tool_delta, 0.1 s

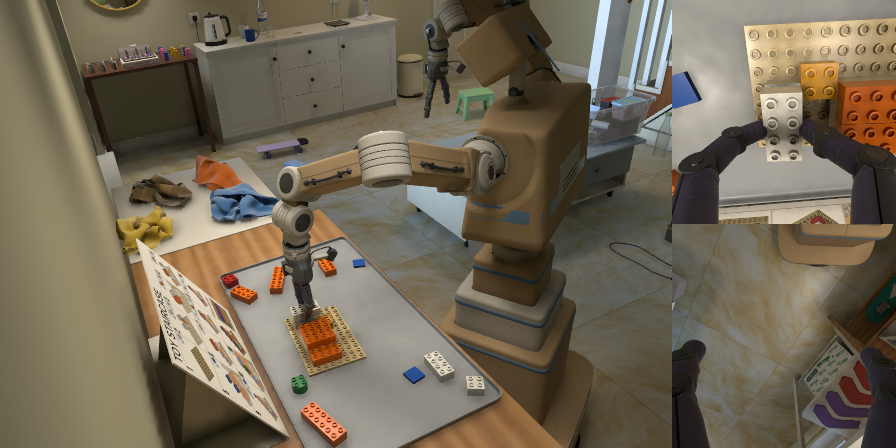R 279 542 1653, 0 100 0, -57 0 -82, 126, tips 0 -74 146, 0 74 147. L -134 758 955, -1 100 1, 35 1 -94, 25, tips 0 20 145, 0 -21 146. Base. Camera 814, -4 50 87, 100 8 0

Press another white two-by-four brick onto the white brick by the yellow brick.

R500499500i500500500 L502500512500501500485t500473487i500539479 B500500500
